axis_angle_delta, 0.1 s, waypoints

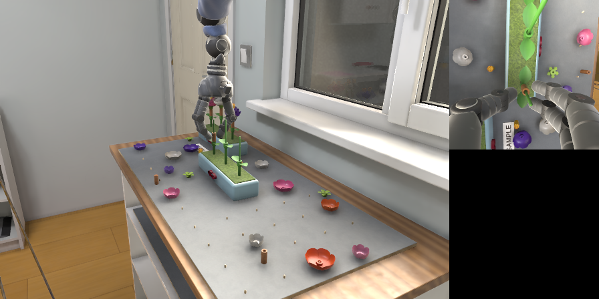R 730 7 132, -12 -9 -99, -99 8 11, 20, tips 0 -23 176, 15 22 178, -15 18 177. Base. Camera 262 -943 469, 44 83 -35, 88 -47 0

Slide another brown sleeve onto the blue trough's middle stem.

position: -0.1 0.0 0.1; rotation: 0.80 -0.60 0.00 0.5; gripper: 2.3; thumb: 0.0 -0.1 0.0; index: 0.0 0.1 0.0; middle: 0.0 0.4 0.1
base: 0.0 0.1 0.0
